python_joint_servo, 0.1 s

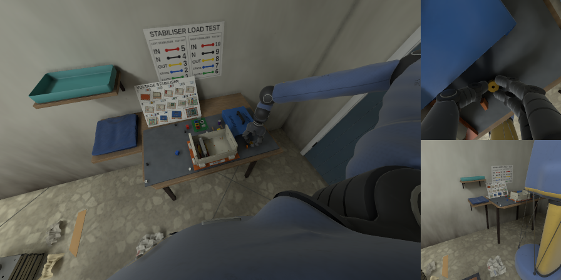R joints 95 66 -124 115 -62 -10 -89, 583 -456 815, 0 1 -100, -71 -71 0, 11, tips 0 -16 176, 15 18 177, -15 17 177. Torso joints 773. Base. Head -17 53. Camera 127 -31 1580, 58 -18 -80, -30 -96 0
arm.servo_j([1.650, 1.147, -2.157, 2.006, -1.084, -0.179, -1.549])
arm.gripper.move(0.011)
arm.move_thumb(0.000, -0.016, 0.176)
arm.move_index(0.015, 0.018, 0.177)
arm.move_middle(-0.015, 0.017, 0.177)
torso.move(0.773)
base.move(0.000, 0.000, 0.000)
head.move(-0.300, 0.918)

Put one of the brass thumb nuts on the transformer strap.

arm.servo_j([1.681, 1.164, -2.140, 2.032, -1.126, -0.163, -1.536])
arm.gripper.move(0.000)
arm.move_thumb(0.000, -0.002, 0.170)
arm.move_index(0.015, 0.007, 0.173)
arm.move_middle(-0.015, 0.007, 0.173)
